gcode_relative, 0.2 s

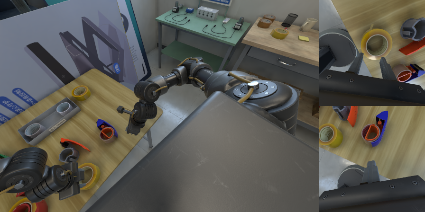R 417 -125 149, 36 36 -86, 71 -71 0, 0. L 380 155 119, 16 -5 -99, 90 -40 16, 46. Base. Camera 102 -50 756, 42 -39 -82, -69 -73 0

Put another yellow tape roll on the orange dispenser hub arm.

T1 G91 G1 X0.0 Y0.0 Z0.0 A0.0 B0.0 C0.0 S0.3
T2 G91 G1 X-4.9 Y11.9 Z-21.4 A1.4 B4.3 C0.1 S45.8
